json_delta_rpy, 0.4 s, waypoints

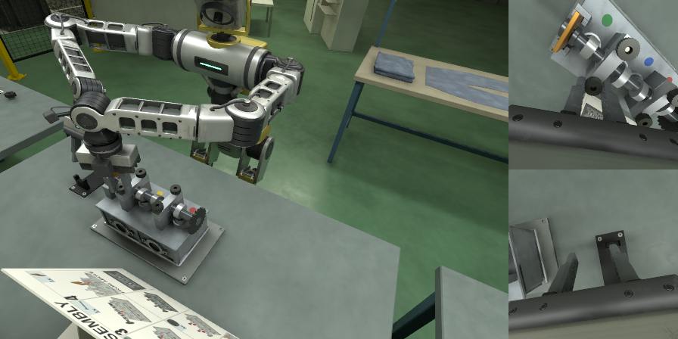R 457 -220 123, 42 0 -91, 0 -100 0, 49. L 511 -3 181, 0 0 -100, -42 91 0, 25. Base. Camera 788 447 681, -68 -27 -68, -44 89 9

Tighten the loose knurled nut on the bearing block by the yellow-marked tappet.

{"right": {"position": {"x": 0.1, "y": 0.1, "z": 0.1}}, "left": {"position": {"x": -0.2, "y": -0.2, "z": 0.0}, "rotation": {"roll": 0.0, "pitch": 0.0, "yaw": -2.5}, "grip": 0.33}, "base": {"forward": 0.0, "left": -0.1, "turn_left": 0.0}}
